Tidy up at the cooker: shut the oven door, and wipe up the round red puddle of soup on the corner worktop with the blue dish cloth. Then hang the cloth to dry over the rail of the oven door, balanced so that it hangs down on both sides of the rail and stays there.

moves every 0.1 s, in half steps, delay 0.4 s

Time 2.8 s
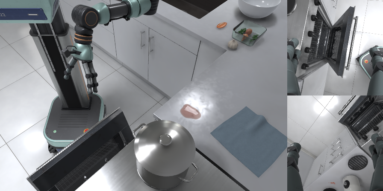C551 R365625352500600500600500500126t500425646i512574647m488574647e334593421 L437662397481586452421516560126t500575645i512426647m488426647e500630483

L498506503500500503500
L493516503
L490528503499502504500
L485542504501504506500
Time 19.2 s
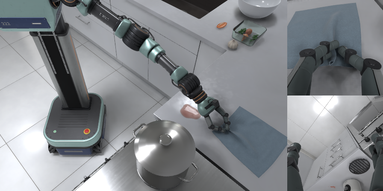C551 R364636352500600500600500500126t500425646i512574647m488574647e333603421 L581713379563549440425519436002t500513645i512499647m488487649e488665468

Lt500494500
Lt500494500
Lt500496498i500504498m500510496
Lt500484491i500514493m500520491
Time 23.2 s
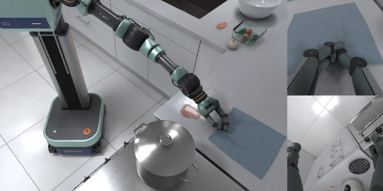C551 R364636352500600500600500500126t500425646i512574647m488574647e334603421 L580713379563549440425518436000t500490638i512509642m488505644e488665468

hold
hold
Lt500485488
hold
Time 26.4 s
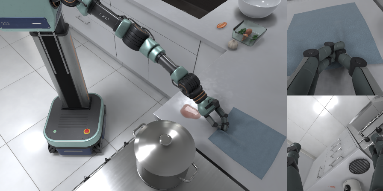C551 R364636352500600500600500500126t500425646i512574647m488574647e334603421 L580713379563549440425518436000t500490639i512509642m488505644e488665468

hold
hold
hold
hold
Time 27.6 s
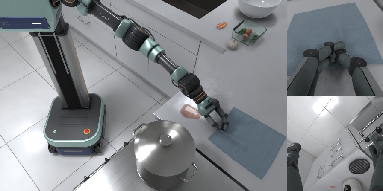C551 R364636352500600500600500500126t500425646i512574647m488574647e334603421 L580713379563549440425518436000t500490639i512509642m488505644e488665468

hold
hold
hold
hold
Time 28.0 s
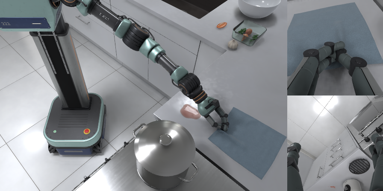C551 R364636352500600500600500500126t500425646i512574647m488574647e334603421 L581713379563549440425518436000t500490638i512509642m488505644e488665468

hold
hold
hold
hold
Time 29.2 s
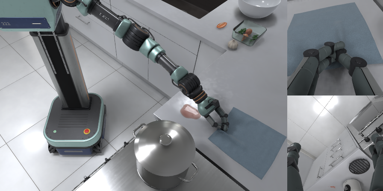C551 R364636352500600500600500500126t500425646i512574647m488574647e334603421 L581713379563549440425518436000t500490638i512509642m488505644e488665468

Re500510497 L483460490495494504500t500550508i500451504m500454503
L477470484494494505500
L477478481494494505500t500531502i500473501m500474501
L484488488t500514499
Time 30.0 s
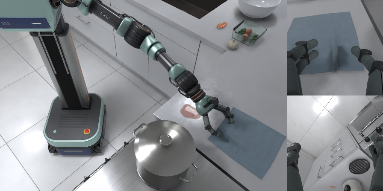C551 R364636352500600500600500500126t500425646i512574647m488574647e334604421 L576705374564550441428512432069t500544647i512458647m488458647e489664471

hold
hold
hold
hold
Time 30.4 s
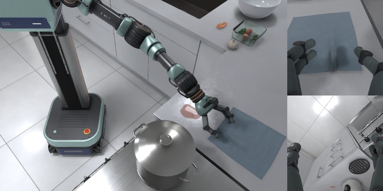C551 R365636352500600500600500500126t500425646i512574647m488574647e334604421 L576705374564550442428512432071t500545645i512456647m488456647e489664471

hold
hold
hold
hold
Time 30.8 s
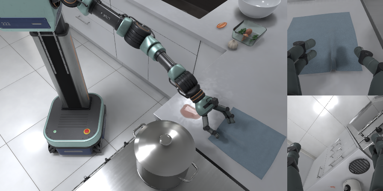C551 R365636352500600500600500500126t500425646i512574647m488574647e334604421 L576705374564550442428512432071t500545645i512456647m488456647e489664471

hold
hold
hold
hold
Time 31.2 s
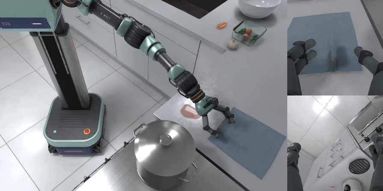C551 R365636352500600500600500500126t500425646i512574647m488574647e334604421 L576705374564550442428512432071t500545645i512456647m488456647e489664471

hold
hold
hold
hold
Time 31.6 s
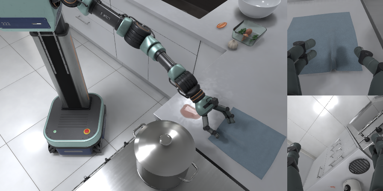C551 R365636352500600500600500500126t500425646i512574647m488574647e334604421 L576705374564550442428512432071t500545645i512456647m488456647e489664471

L496496502
hold
hold
hold
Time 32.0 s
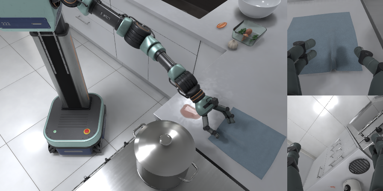C551 R365636352500600500600500500126t500425646i512574647m488574647e334604421 L576705374564550442428512432071t500545645i512456647m488456647e489664471

L498510503495502494500
L496526505491506491500
L496534505493504493500
L499528504496502495500
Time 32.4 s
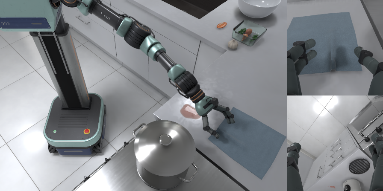C551 R365636352500600500600500500126t500425646i512574647m488574647e334604421 L576705374564550442428512432071t500545645i512456647m488456647e489664470

L498526503
L498520503
L495510504
L496506505500500500500
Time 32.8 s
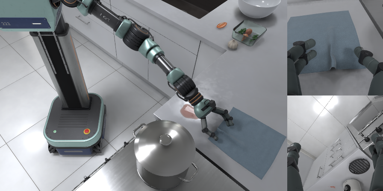C551 R365636352500600500600500500126t500425646i512574647m488574647e334604421 L576713374564544438427513433071t500545645i512456647m488456647e487667469

hold
Lt500502501
Lt500496501i500504500m500504500
Lt500488501i500512500m500511500
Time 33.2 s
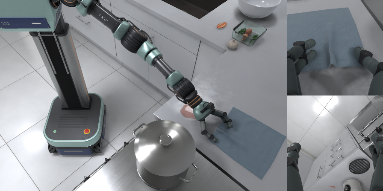C551 R364635352500600500600500500126t500425646i512574647m488574647e334604421 L576714374564543437426512433070t500544645i512456647m488456647e486668467

Lt500488500m500511500
L496506505503500500500t500488500i500512500m500512500
L495506504503500500500t500487499i500512499m500512499
L496504505503500500500t500487500i500513500m500513500
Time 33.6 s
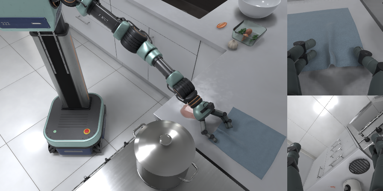C551 R364636352500600500600500500126t500425646i512574647m488574647e334604421 L576714374564543436426512434064t500541646i512460647m488459647e486668467

L495504504503500500500t500487500i500512500m500513500
L495506504503502500500t500494500i500510500m500513499
Lt500495500i500506500m500514499
L495506504502500501500i500504500m500515499
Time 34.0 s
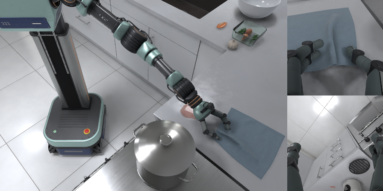C551 R364636352500600500600500500126t500425646i512574647m488574647e334604421 L576714374565543437426515434033t500522646i512477647m488467647e486668467

L494506501503500500500t500498500i500501500m500505499
L494506501503502500500t500486494i500511496m500512496
L493506503503502500500t500476488i500519492m500519492
L495506504503502500500t500478489i500518493m500521493
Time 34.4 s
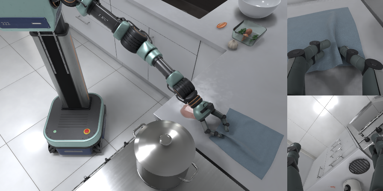C551 R364636352500600500600500500126t500425646i512574647m488574647e334604421 L576714374565543437426517435019t500516646i512485647m488475648e486668467

L495506504504502501500t500491496i500509497m500514496
L493506503506502499500t500499501i500504499m500506499
L493506503504502498500t500503503i500502500m500502500
L493506503505504496500t500504503i500501501m500500501
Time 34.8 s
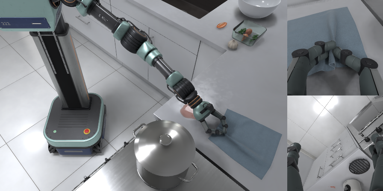C551 R364636352500600500600500500126t500425646i512574647m488574647e334604421 L576714374565543437425520437000t500498638i512495643m488485644e486668467

L495506504505504496500t500504503i500500501m500500501
L495506504505504496500t500504502m500499501
L496504502504502498500t500504502i500499500
L498504503503502500500t500504502i500499501m500499501
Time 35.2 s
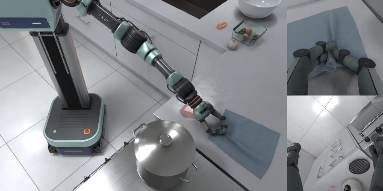C551 R364636352500600500600500500126t500425646i512574647m488574647e334604421 L576714374565543437425524439000t500501641i512495645m488485644e486668467

L498502503i500498501
Lt500502501m500499501
Lm500498501
Lt500502501
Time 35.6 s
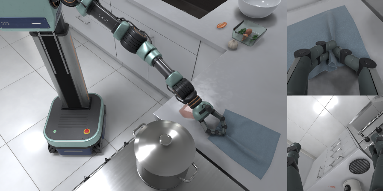C551 R364636352500600500600500500126t500425646i512574647m488574647e334604421 L576714374564543437424528441000t500505643i512494645m488484645e485668467

hold
hold
Lt500498499i500501500m500515497
hold
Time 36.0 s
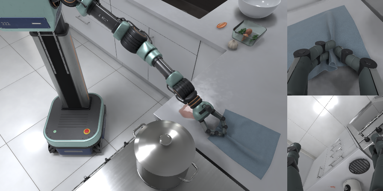C551 R364636352500600500600500500126t500425646i512574647m488574647e334603421 L576714374564543437424528442002t500508645i512493646m488484645e486668467

hold
hold
hold
L493506503
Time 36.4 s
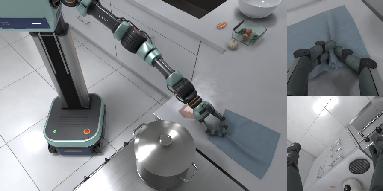C551 R365635352500600500600500501126t500425646i512574647m488574647e334603421 L576714374564543437424528442000t500507644i512493646m488489645e486668467

hold
hold
hold
L488486513
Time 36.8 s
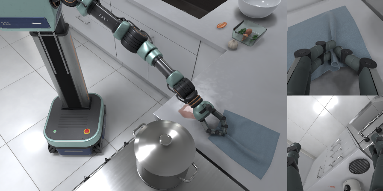C551 R364636352500600500600500500126t500425646i512574647m488574647e334604421 L576714374564543437424528442000t500506644i512494646m488490645e486668467

L479470522502498504500
L479464529506492509500m500506498
L478472534510486517500
L474486536514484522500
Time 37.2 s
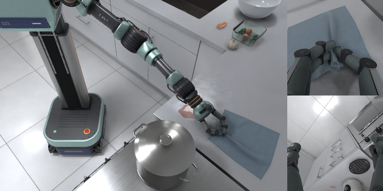C551 R364636352500600500600500500126t500425646i512574647m488574647e334604421 L575713375564544437424528442000t500507644i512494646m488494644e487668470

L473496534517482525500
L471500533518482526500
L468500534518484526500
L470500530516490519500
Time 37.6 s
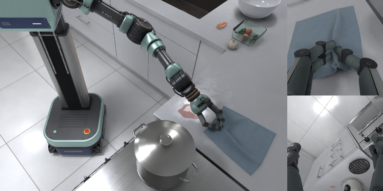C551 R365635352500600500600500500126t500425646i512574647m488574647e334603421 L571709382564557448427524436000t500507644i512494646m488495644e492662480

L475498524512492514500
L485496514507496507500
L494496505
hold
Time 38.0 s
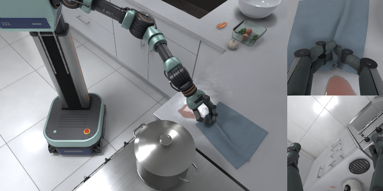C551 R365636352500600500600500500126t500425646i512574647m488574647e334603421 L565710389558572462430520431000t500507644i512494646m488495644e495658482

hold
hold
L480496518508498503500
L462498532516496505500
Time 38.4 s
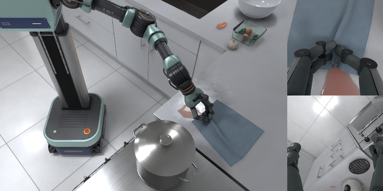C551 R365636352500600500600500500126t500425646i512574647m488574647e334603421 L564710390557574465430520431000t500507644i512494646m488495644e495657482

L454498533519496504500
L448500527518496506500
L447498518515496503500
L447500516514496501500
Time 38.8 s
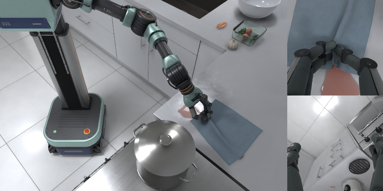C551 R365636352500600500600500500126t500425646i512574647m488574647e334603421 L559710394556578471431524432000t500507644i512494646m488495644e496655484

L448500517516496502500
L452500522518494503500
L465498534520494500500
L480498545523494499500
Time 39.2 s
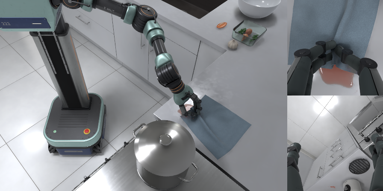C551 R365636352500600500600500500126t500425646i512574647m488574647e334604421 L548711397555582482433531433000t500507644i512494646m488495644e497654485

L490498552524492500500
L491498553522492501500
L480498545520494500500
L467496533516494499500
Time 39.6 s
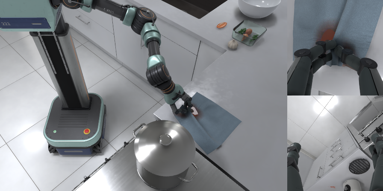C551 R365636352500600500600500500126t500425646i512574647m488574647e334604421 L542711405555583498435541435000t500507644i512494646m488495644e496656485

L454496516507496500500
L448496504
L444498499
L444498499502500501500
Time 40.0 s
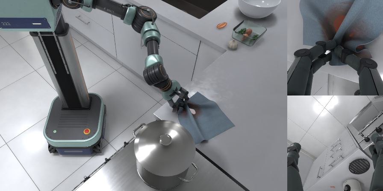C551 R365636352500600500600500500126t500425646i512574647m488574647e334604421 L538711413555583510438549438000t500507644i512494646m488495644e496655486

L449498510504502498500
L452498522505504496500
L457498533505506496500
L461496536507508497500
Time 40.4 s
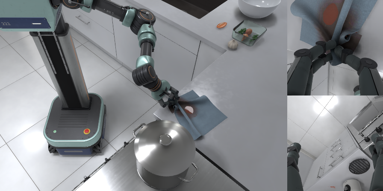C551 R365636352500600500600500500126t500425646i512574647m488574647e334604421 L525711413555583512438550439000t500508645i512494646m488495644e494660486

L456498530505510496500
L450500518500512497500
L446500506496512499500
L445496497493512500500
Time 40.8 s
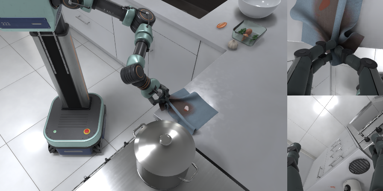C551 R365636352500600500600500500126t500425646i512574647m488574647e334604421 L517711418558581513437554444000t500508645i512494646m488495644e496657489

L443492493492512501500
L444486492490514500500
L452472480489514502500
L461454469492514504500
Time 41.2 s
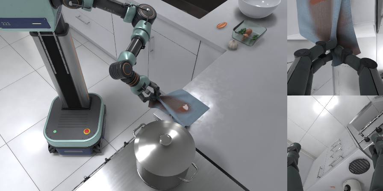C551 R365636352500600500600500500126t500425646i512574647m488574647e334604421 L506712419560580505433553448000t500508645i512494646m488495644e496657492

L473436458494516505500
L484424454493518507500
L490416456493518507500
L494412461494516508500
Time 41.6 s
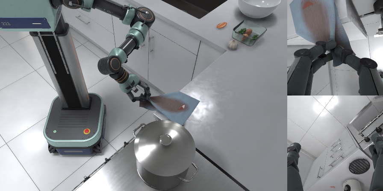C551 R365636352500600500600500500126t500425646i512574647m488574647e334604421 L495704413558581492426548453000t500508645i512494646m488495644e494661491

L498410459497518510500
L504408456499518514500
L510408455499520519500
L513410458498520520500
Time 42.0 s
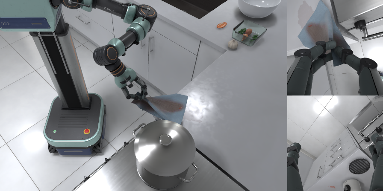C551 R365636352500600500600500500126t500425646i512574647m488574647e334604421 L494689404552583482419542460000t500508645i512494646m488495644e498650485

L510422470495518516500
L501444481496516512500
L500468493
L498488499499502502500
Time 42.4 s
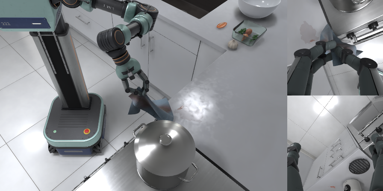C551 R365636352500600500600500500126t500425646i512574647m488574647e334604421 L496668392536590474408529473000t500508645i512494646m488495644e498647478

hold
hold
hold
hold
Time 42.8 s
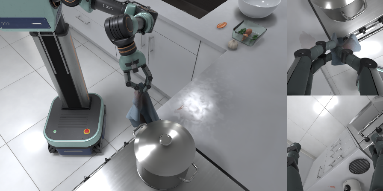C551 R365636352500600500600500500126t500425646i512574647m488574647e334604421 L496663390530591471405524479000t500508645i512494646m488495644e497647474

L499498504
L501500506
hold
hold
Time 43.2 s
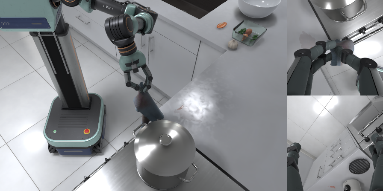C551 R365636352500600500600500500126t500425646i512574647m488574647e334604421 L496663390530591471406525478000t500508645i512494646m488495644e497647474

hold
hold
hold
hold
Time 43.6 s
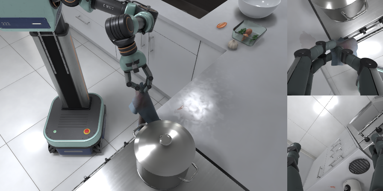C551 R365636352500600500600500500126t500425646i512574647m488574647e334604421 L496663390530591471406525478000t500508645i512494646m488495644e498646475

hold
hold
hold
hold
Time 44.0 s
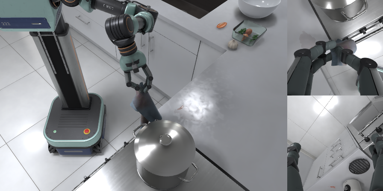C551 R365636352500600500600500500126t500425646i512574647m488574647e334604421 L496663390530591471406525478000t500508645i512494646m488495644e498646475

hold
hold
hold
hold
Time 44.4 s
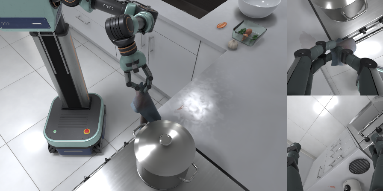C551 R365636352500600500600500500126t500425646i512574647m488574647e334604421 L496663390530591471406525478000t500508645i512494646m488495644e498646475

hold
hold
hold
hold
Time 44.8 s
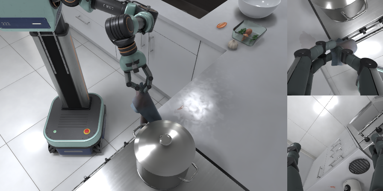C551 R365636352500600500600500500126t500425646i512574647m488574647e334604421 L496663390530591471406525478000t500508645i512494646m488495644e498646475

hold
hold
hold
hold
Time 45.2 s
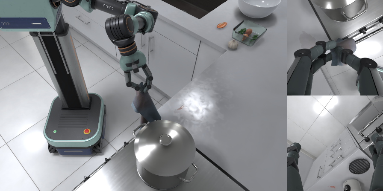C551 R365636352500600500600500500126t500425646i512574647m488574647e334604421 L496663390530591471406525478000t500508645i512494646m488495644e498646475

hold
hold
hold
hold
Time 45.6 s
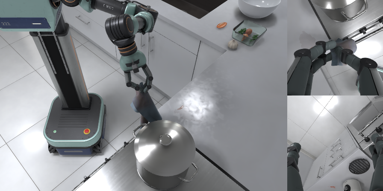C551 R365636352500600500600500500126t500425646i512574647m488574647e334604421 L496663390530591471406525478000t500508645i512494646m488495644e498646475

hold
hold
hold
hold
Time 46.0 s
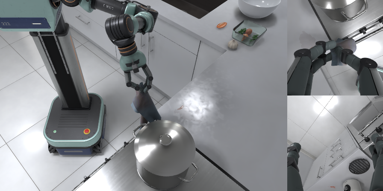C551 R365636352500600500600500500126t500425646i512574647m488574647e334604421 L496663390530591471406525478000t500508645i512494646m488495644e498646475

hold
hold
hold
hold
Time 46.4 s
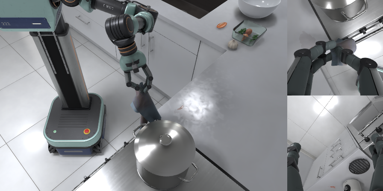C551 R365636352500600500600500500126t500425646i512574647m488574647e334604421 L496663390530591471406525478000t500508645i512494646m488495644e498646475

hold
L504498505
L530504507504494498500
L561512512508486499500
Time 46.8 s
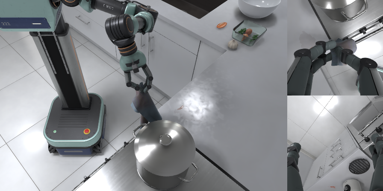C551 R365636352500600500600500500126t500425646i512574647m488574647e334604421 L496663390530591471406525478000t500508645i512494646m488495644e498646475

L583520518511480498500
L597524526512476497500
L598532532512476497500
L593542535511476495500
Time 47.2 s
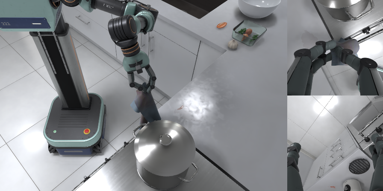C551 R364636352500600500600500500126t500425646i512574647m488574647e334604421 L503665391532592476407526474000t500508645i512494646m488495644e498645476

L581554531509478494500
L573566526507480493500
L562576523504482491500
L557580527504484488500
